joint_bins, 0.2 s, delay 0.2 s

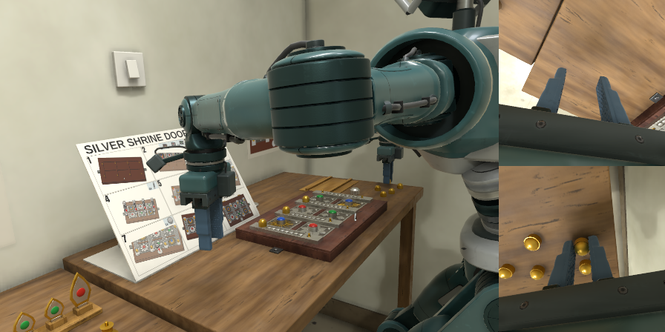R joints 89 98 -111 121 -102 71 -155, 291 -437 26, 0 -1 -100, 1 -100 1, 19. L joints 82 92 -87 121 -92 86 -131, 330 410 113, 0 0 -100, 34 -94 0, 40. Torso joints 348. Base. Camera -88 834 359, 60 -77 -21, -80 -60 -5

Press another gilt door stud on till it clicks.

131 111 138 137 134 140 152 0 128 128 128 128 128 128 128 94 128 128 128 128
